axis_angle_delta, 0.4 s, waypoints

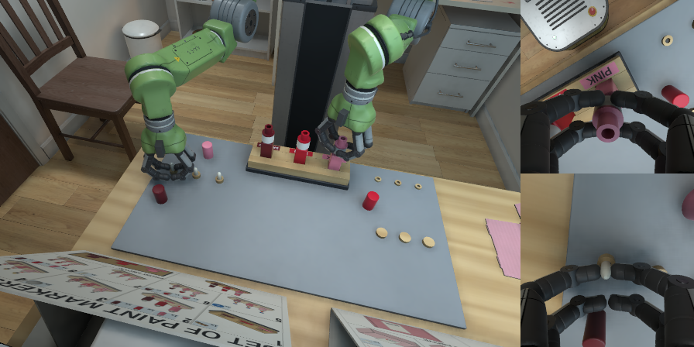R 487 -298 759, 8 2 -100, -27 96 -1, 7, tips 18 -12 130, 18 10 131, -18 8 129, -18 -9 129. L 381 85 840, -1 0 -100, 51 86 0, 5, tips 19 10 130, 18 -10 130, -18 -9 130, -18 10 131. Base. Camera 913 -11 1326, -65 -11 -76, -21 98 4

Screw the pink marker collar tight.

right position: 0.0 0.0 0.0; gripper: 0.3; thumb: 0.0 0.1 -0.1; index: 0.0 -0.2 0.0; middle: 0.0 0.0 0.0; ring: 0.0 0.0 0.0
left position: 0.0 0.0 -0.1; rotation: 0.00 0.00 -1.00 57.0; gripper: 0.3; thumb: 0.0 0.1 -0.1; index: 0.0 0.3 -0.1; middle: 0.0 0.1 -0.1; ring: 0.0 -0.2 -0.1
base: 0.0 0.0 0.0
